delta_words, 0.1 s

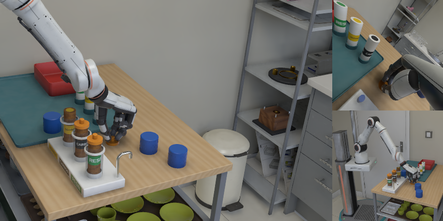R -105 884 1516, 0 100 0, 71 -1 71, 7, tips 22 52 176, 34 80 178, 8 81 178, -14 61 80, -32 60 73. Base. Camera 915, 4 46 89, 100 -8 0

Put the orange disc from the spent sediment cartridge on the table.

R up 3 tipaway 0 open 6t500498500i500503500m500504500r500500500l501500500 B500500500
